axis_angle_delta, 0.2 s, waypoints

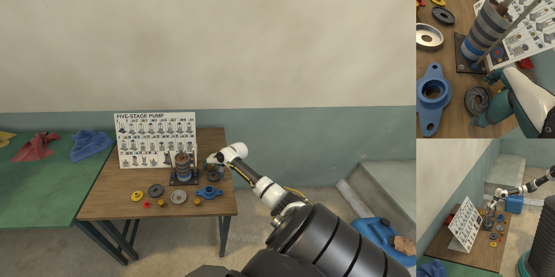R 457 -456 40, 0 0 -100, 97 25 0, 82, tips 15 -2 125, 24 95 125, 6 95 125, -10 40 66, -22 39 60. Base. Head -42 41. Camera 54 -62 756, 57 -50 -65, -67 -75 0

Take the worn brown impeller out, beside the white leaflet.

position: 0.0 0.0 2.1; rotation: 0.06 0.03 -1.00 1.0; gripper: 6.0; thumb: 0.0 1.1 0.0; index: 0.0 -1.2 0.0; middle: 0.0 -1.2 0.0; ring: 0.0 0.0 0.0; little: 0.0 0.0 0.0
base: 0.0 0.0 0.0
